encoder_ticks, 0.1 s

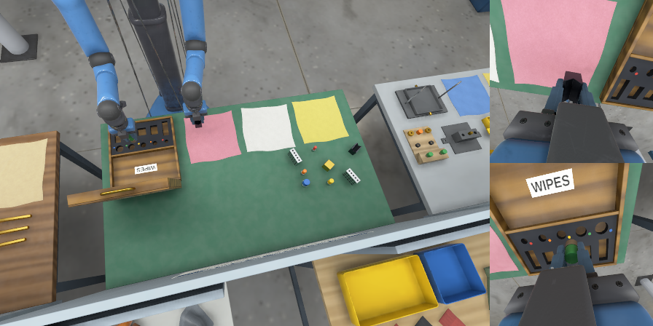R joints -10 10 101 0 -111 9, 485 -146 112, 0 0 -100, 2 -100 0, 25. L joints -9 5 108 0 -114 10, 451 154 118, -1 0 -100, 1 -100 0, 32. Torso joints 801. Base. Camera 1051 177 1166, -32 13 -94, 20 98 7
1936,2165,3199,2050,783,2149,25,1943,2111,3280,2050,748,2161,32,801,0,0,2048

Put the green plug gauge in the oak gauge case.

1933,2166,3198,2049,782,2152,0,1947,2111,3282,2051,747,2158,0,801,-1,-12,2048
